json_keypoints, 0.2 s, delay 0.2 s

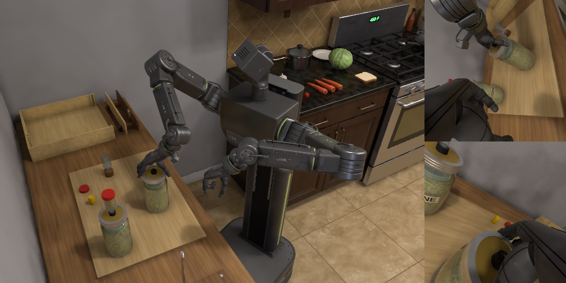R 490 -152 1074, 0 0 -100, 65 -76 0, 81, tips 11 -14 102, 20 97 101, 4 94 103, -11 90 102, -24 87 86. L 471 120 1143, 31 11 -95, -33 94 0, 24, tips 13 -14 104, 13 -65 106, 6 -36 62, -8 -34 55, -18 -33 50. Camera 1142 682 2004, -61 -52 -60, -65 76 1
{"right": {"points": [489.9, -151.5, 1193.9, 457.1, -113.4, 1073.9, 522.4, -189.9, 1073.9], "thumb": [10.8, -14.4, 101.7], "index": [20.3, 96.8, 100.9], "middle": [3.9, 93.6, 103.0], "ring": [-10.7, 90.1, 102.1], "little": [-23.7, 86.8, 86.4]}, "left": {"points": [434.3, 107.4, 1256.8, 463.8, 141.1, 1143.3, 478.4, 99.2, 1143.3], "thumb": [13.0, -13.6, 104.4], "index": [12.9, -64.7, 105.7], "middle": [5.6, -36.5, 62.0], "ring": [-7.9, -33.7, 55.2], "little": [-18.1, -32.9, 50.0]}}

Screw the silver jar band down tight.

{"right": {"points": [489.1, -151.6, 1191.5, 456.1, -113.3, 1071.6, 521.0, -190.2, 1071.4], "thumb": [11.8, -23.5, 95.5], "index": [17.2, 101.4, 95.3], "middle": [3.9, 98.8, 100.3], "ring": [-10.7, 98.1, 97.5], "little": [-23.4, 93.5, 81.6]}, "left": {"points": [434.3, 107.3, 1256.7, 463.8, 141.0, 1143.3, 478.3, 99.3, 1143.2], "thumb": [12.8, -13.9, 104.4], "index": [13.0, -64.8, 105.7], "middle": [5.7, -36.6, 61.5], "ring": [-8.0, -33.6, 54.6], "little": [-18.0, -32.9, 50.1]}}
